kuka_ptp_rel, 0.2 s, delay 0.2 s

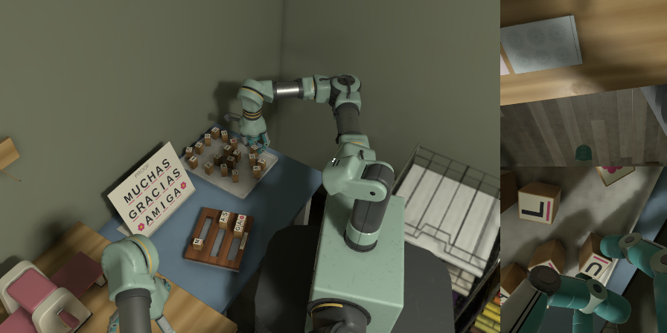R joints 107 85 -108 105 -124 108 -70, 373 -515 47, 0 0 -100, -58 -82 0, 35, tips 0 27 106, 21 12 147, -22 12 147. L joints 126 46 -100 111 -102 120 -67, 411 225 248, 0 0 -100, 0 -100 0, 142, tips 0 82 147, 71 -41 147, -71 -41 147. Torso joints 254. Base. Camera 119 580 1161, 16 -66 -73, -97 -23 0

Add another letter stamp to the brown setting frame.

R: GRIP(30.6)
R: SET_index({index_x -4.9, index_y -3.0, index_z 0.0})
R: SET_middle({middle_x 5.3, middle_y -3.6, middle_z 0.0})
